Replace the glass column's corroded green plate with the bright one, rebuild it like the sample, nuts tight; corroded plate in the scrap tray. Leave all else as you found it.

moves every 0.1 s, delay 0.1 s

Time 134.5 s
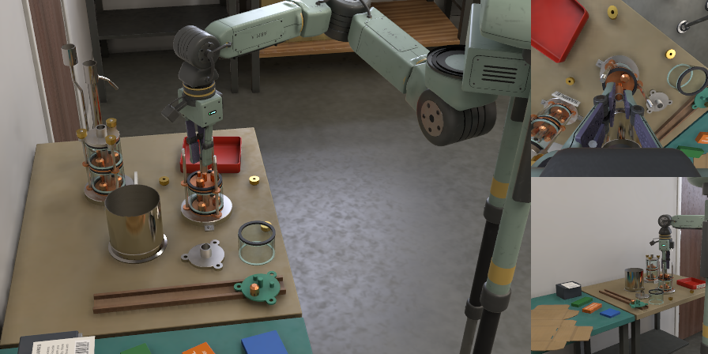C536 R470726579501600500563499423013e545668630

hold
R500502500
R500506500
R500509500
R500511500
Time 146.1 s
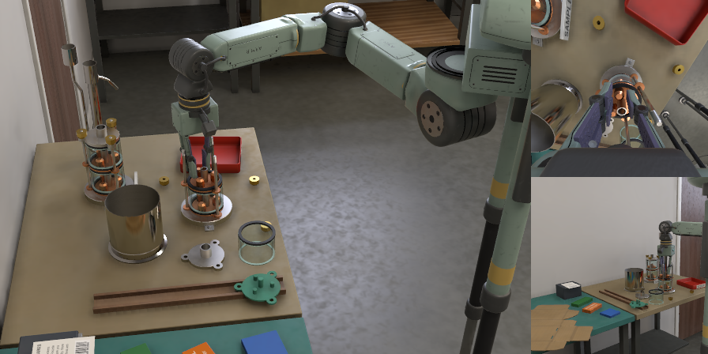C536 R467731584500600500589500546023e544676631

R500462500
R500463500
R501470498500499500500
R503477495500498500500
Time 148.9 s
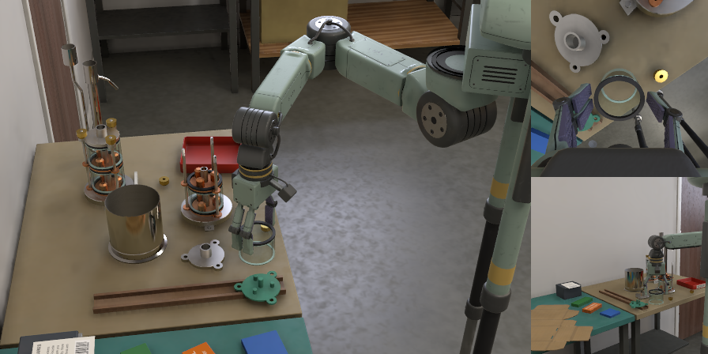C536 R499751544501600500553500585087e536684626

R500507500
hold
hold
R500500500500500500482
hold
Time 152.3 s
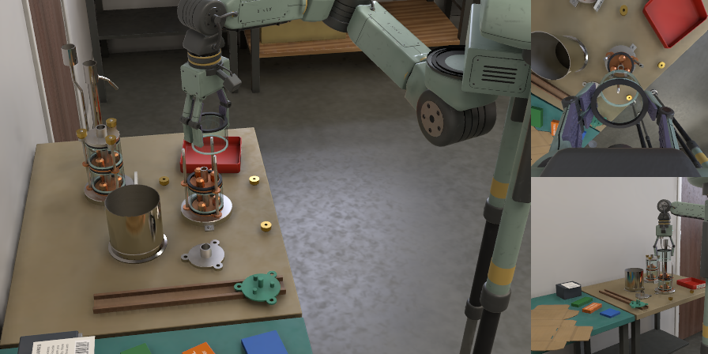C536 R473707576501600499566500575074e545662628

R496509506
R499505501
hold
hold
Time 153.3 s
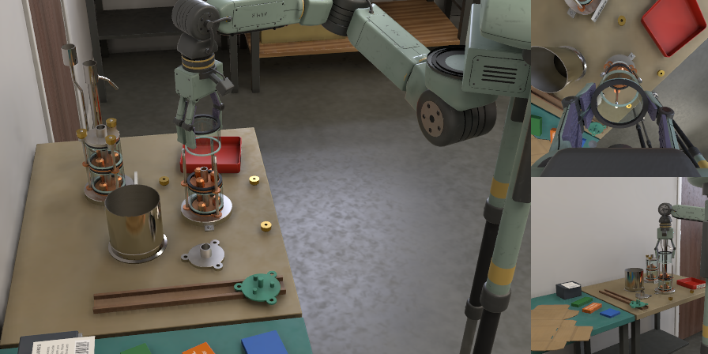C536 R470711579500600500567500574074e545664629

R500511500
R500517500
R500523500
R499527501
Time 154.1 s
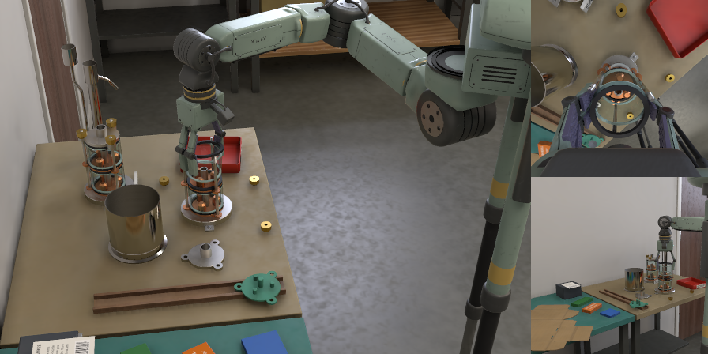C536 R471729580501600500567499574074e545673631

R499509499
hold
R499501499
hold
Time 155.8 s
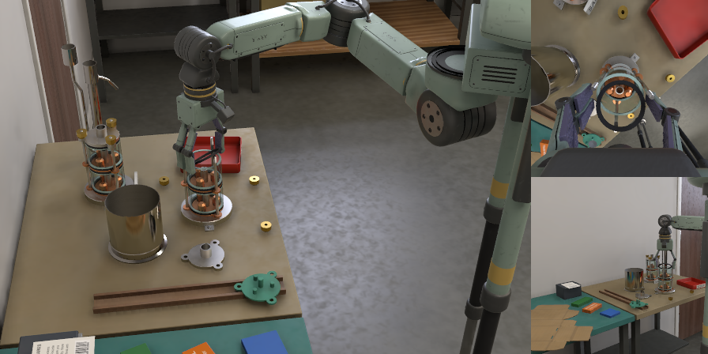C536 R470724579500600500567500574084e545670630

R501480495500497499460
R503482487500494499460
R506486474500491500460
R508492461500489500460
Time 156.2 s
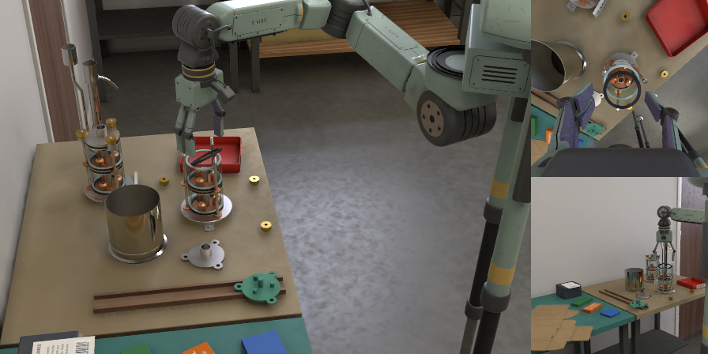C536 R471713577500600500564500577079e544665629

R509498451500488500464
R509500448500488500500
R506500452500489500500
R500500461499491500500
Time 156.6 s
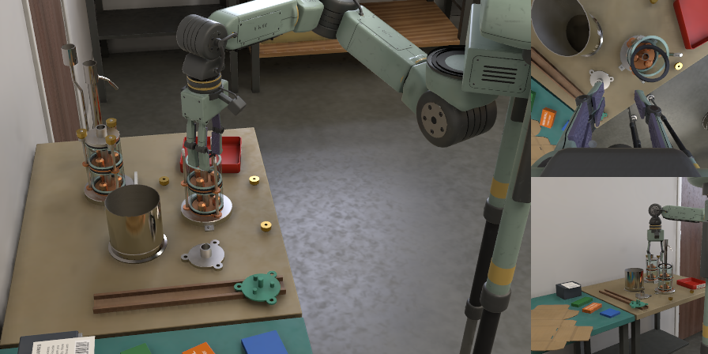C536 R475711557500600500549500587045e536663623

R496504470499492500500
R494512480500493500500
R494525487500491500500
R495538492499489500500
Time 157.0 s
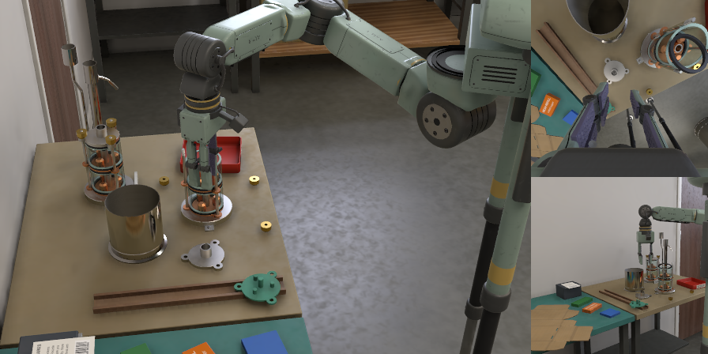C536 R475713543500600500538500592036e528664615

R497548494499488500500
R499551496500488500500
R499548498500488500500
R499541499500490500500
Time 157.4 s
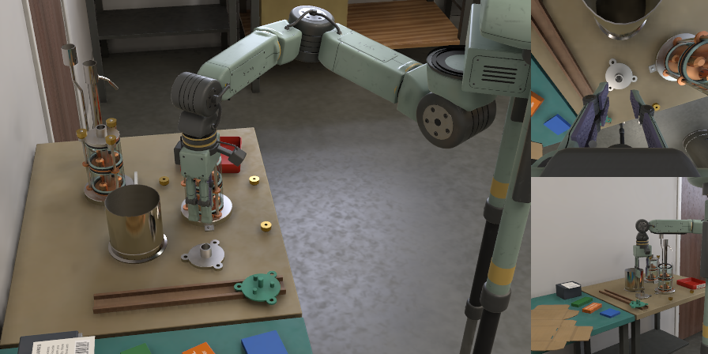C536 R473736540501600500519500598036e525677615

R500530500500493501500
R500518500500496501500
R500510500
hold
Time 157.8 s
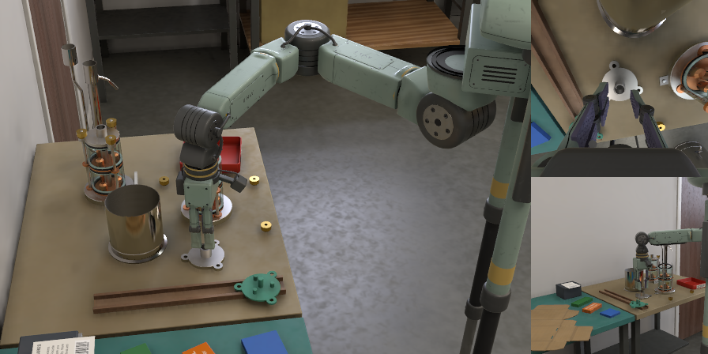C536 R473747540500600500510500600036e524681615

hold
hold
R500503501
R500508502
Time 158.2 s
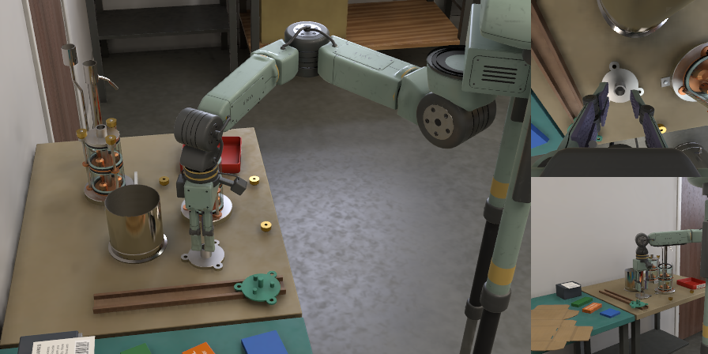C536 R473748540500600500510500599036e524681615

R500512501
R500514500
R500513500
R500509500
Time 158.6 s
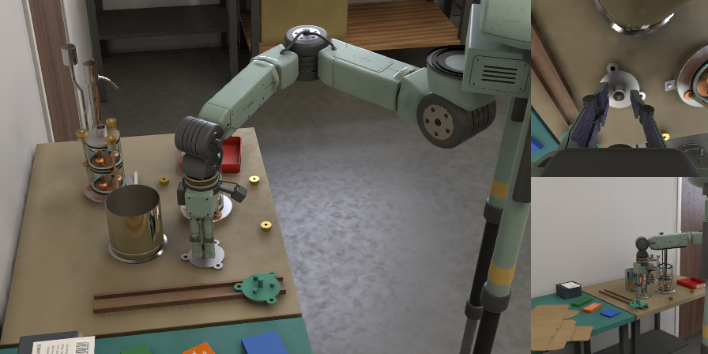C536 R473754541500600500510500599036e524684615

R500505500
hold
hold
R500499500500500500479
hold
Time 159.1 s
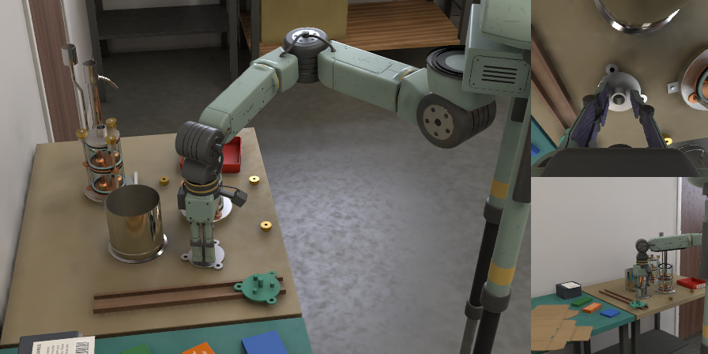C536 R473755541500600500510500599036e524685615

R500500500
hold
hold
hold
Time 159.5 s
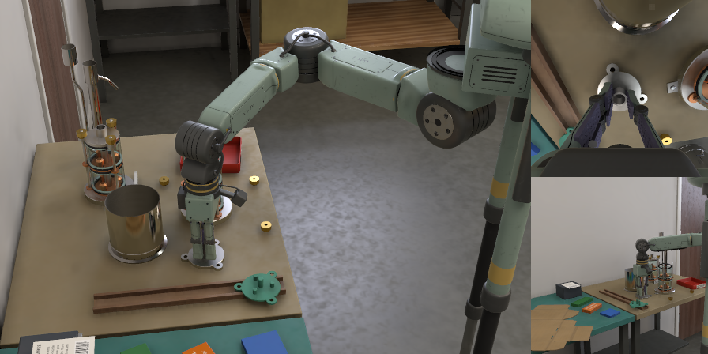C536 R473755541500600500510500599022e524685615

hold
R500500500500500500490
hold
hold
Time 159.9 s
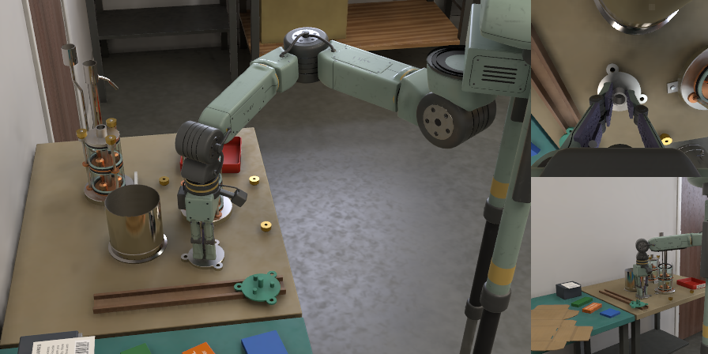C536 R473755541500600500510500599022e524685615

hold
hold
R500494500
R500485500
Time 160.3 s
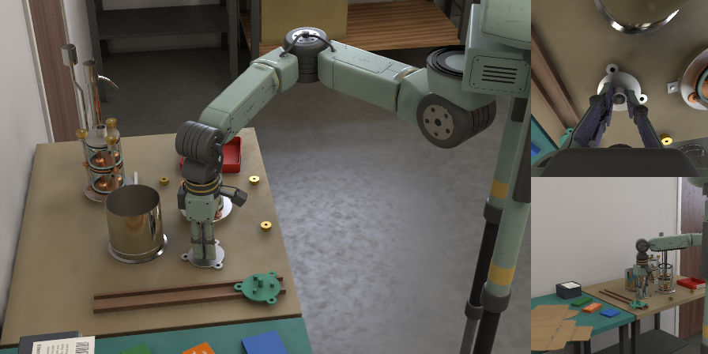C536 R473754541500600500510500599022e524685615

R500470500
R500456501
R500447501
R501445501e503477500
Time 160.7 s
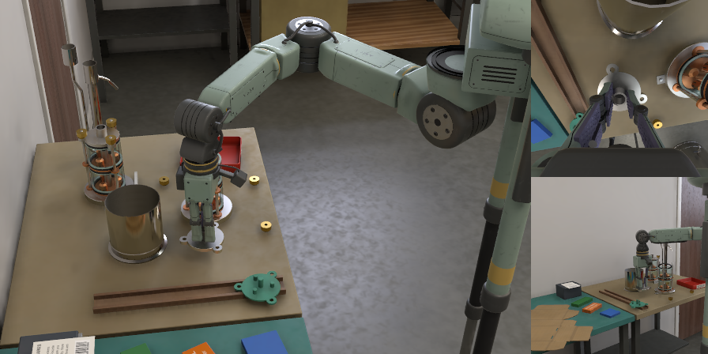C536 R473741541500600500510500599022e525679615

R502444502
R502446504
R503451506
R504460509
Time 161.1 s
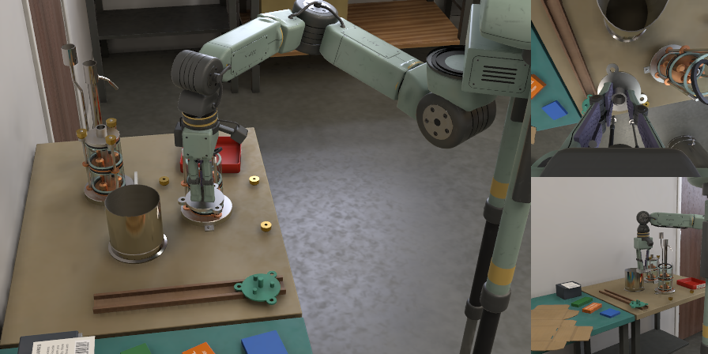C536 R474717542500600500510500599022e526668615

R505476514
R505489520
R503497531
R499499542
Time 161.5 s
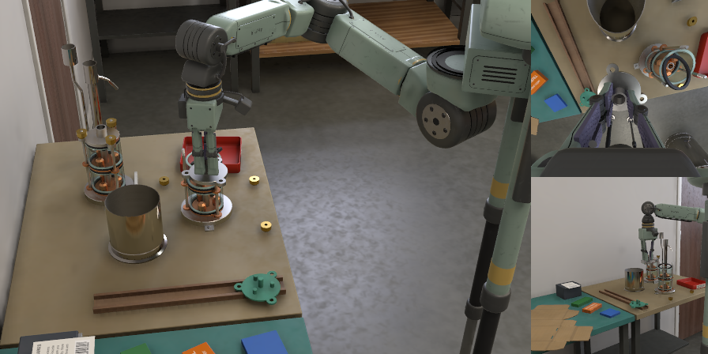C536 R476708549500600500510500599022e531663618

R495499550e526497519
R492500551e526489515
R491501548e521493512
R492503539500499500500e513502509
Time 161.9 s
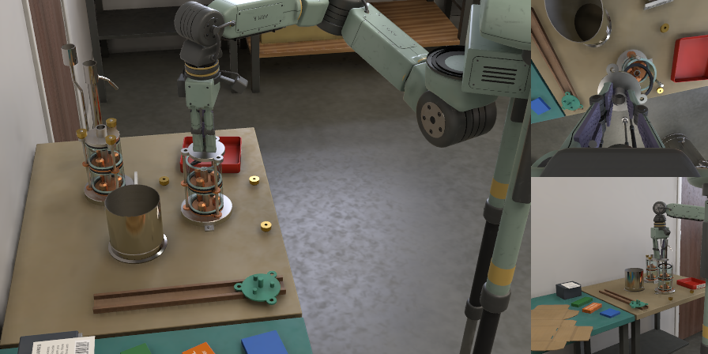C536 R472709573500600500510500599022e543662627

R494507524
R497509511
hold
hold
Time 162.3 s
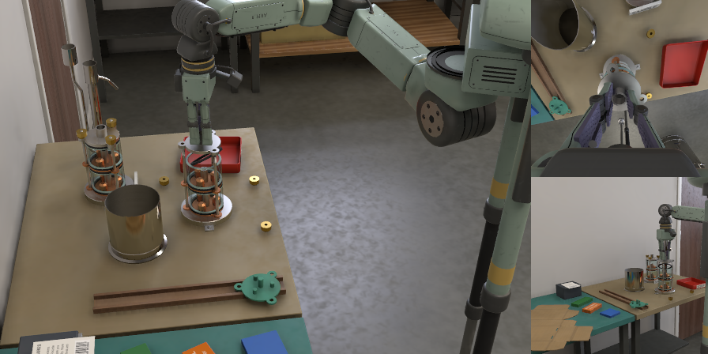C536 R470712580500600499509500600022e545664629

hold
R500499500
hold
hold
R501501499
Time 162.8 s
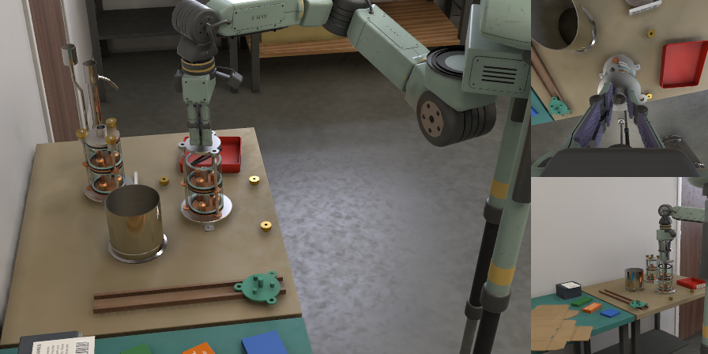C536 R470712580500600500509500600022e545665629

R501503499
R501506499
R501510499
R501514498
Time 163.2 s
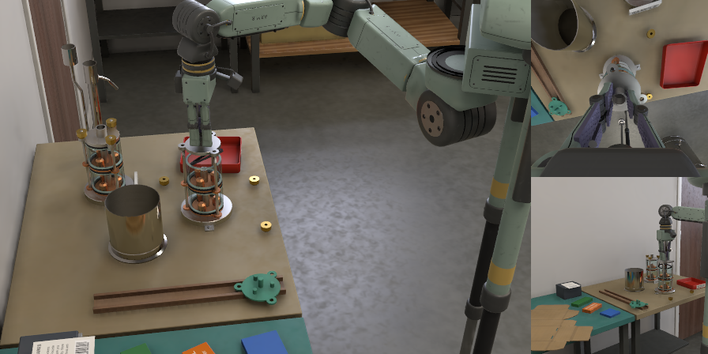C536 R470713580500600499510501600022e545665630

R502518498
R502521498501500499500
R502521498
R502522498
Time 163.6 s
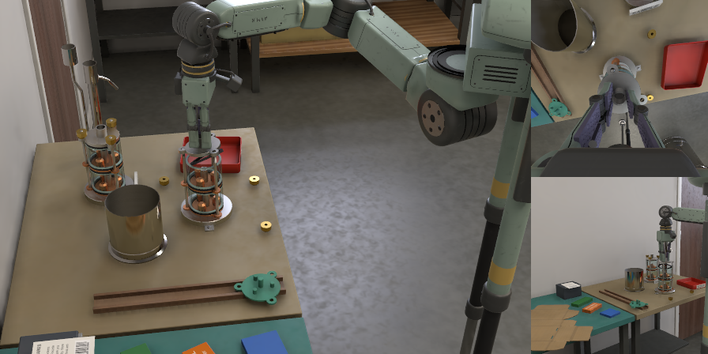C536 R470714580500600498510502599022e545666630

hold
hold
R503516498
R503510498
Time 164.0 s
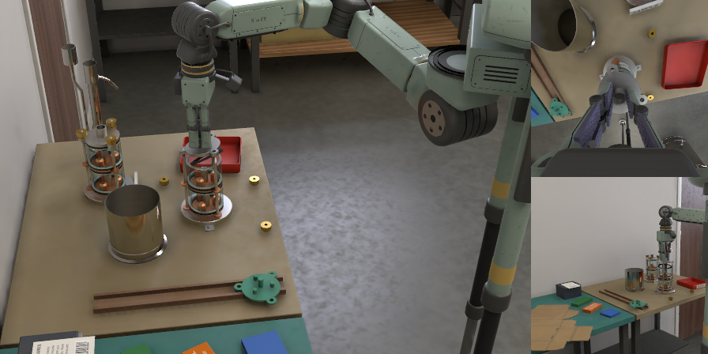C536 R470714580500600498510502599022e545666629

R503503498
R503495498
R503487498
R502482497
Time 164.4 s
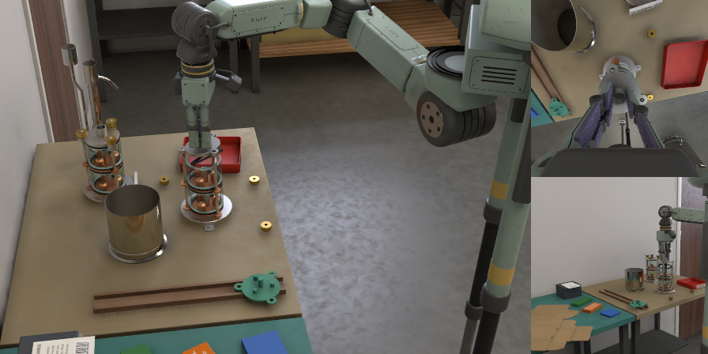C536 R470713580500600500510500600022e545664629

R503482489
R504486479
R507491465
R510496453
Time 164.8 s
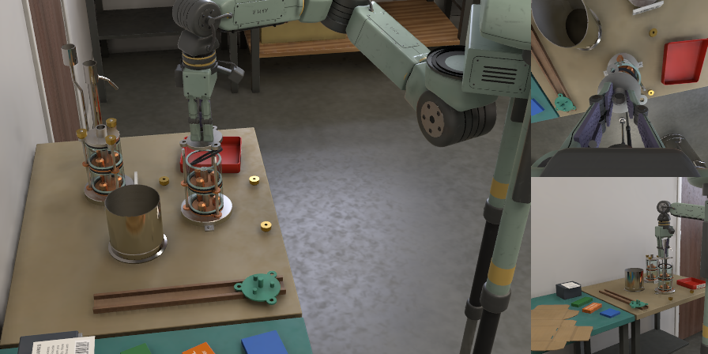C536 R472707575500600500510500600022e544662627

R509499448
R507499447
R502499457
R497500468
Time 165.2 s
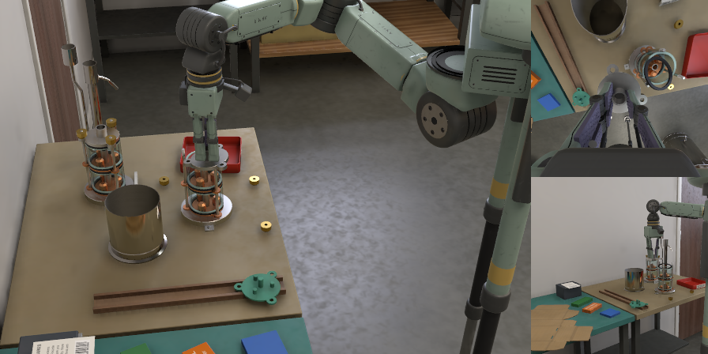C536 R476706553500600500509500600022e535659620

R494509478
R494520486
R495534491
R497545494
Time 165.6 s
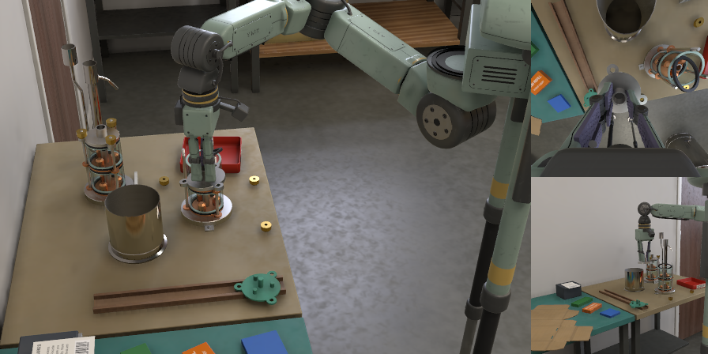C536 R474711543501600500510500600022e529660614

R498551496
R499552497
R500553498
R500550499
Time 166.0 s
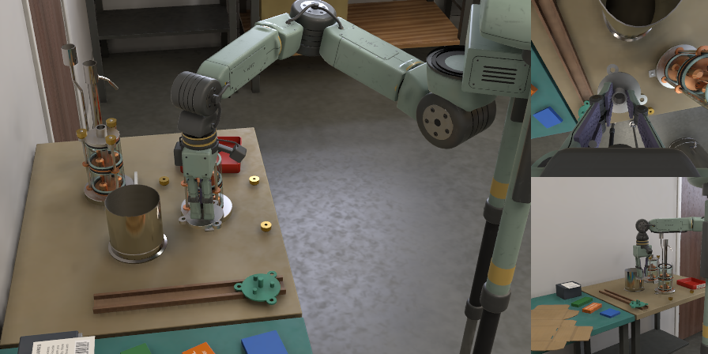C536 R473736541500600500510500600022e525673614

R500541499
R500531500
R501520500
R500511500
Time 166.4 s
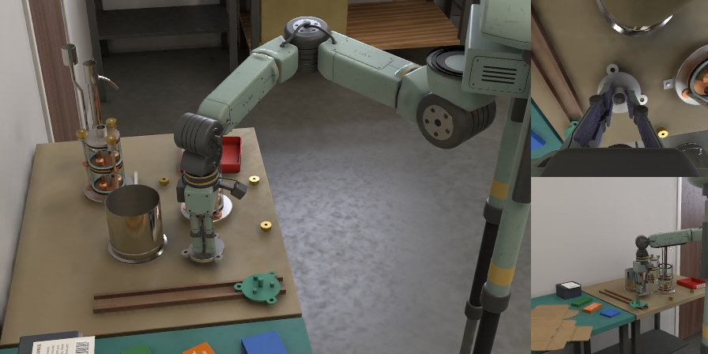C536 R473753540500600500510500600022e524680614

hold
R500501501
hold
hold
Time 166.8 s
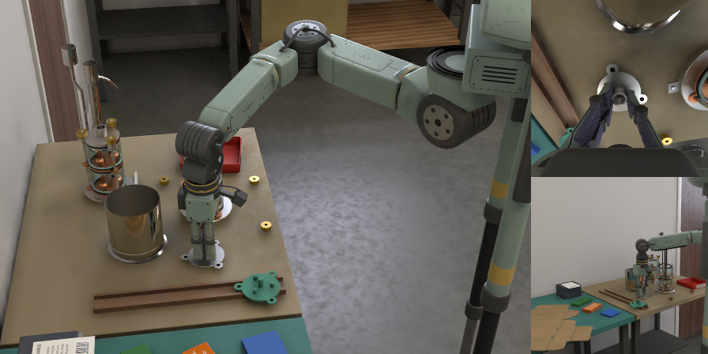C536 R473755540500600500509500600022e524681614

R500501500500500500511
hold
hold
hold
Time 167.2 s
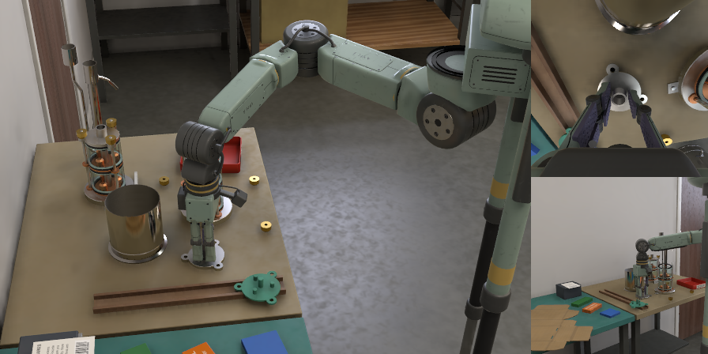C536 R473755540500600500509500600033e524681614

R500499500
R500494500
R500489500
R500485500500501500500
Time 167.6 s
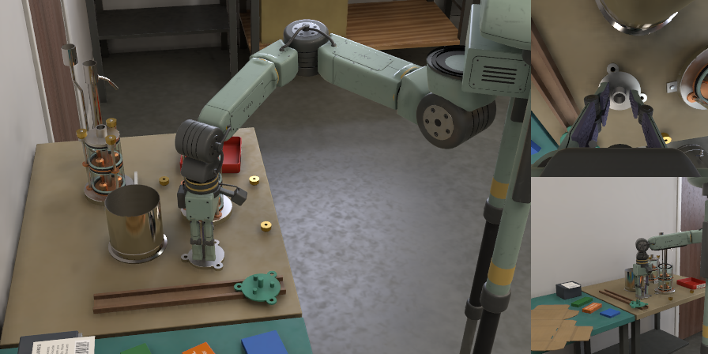C536 R473753540500600500509500600033e524681614

R500482500500502500540
R500476500500504500540
R500468501500506500540
R501459501500508500540
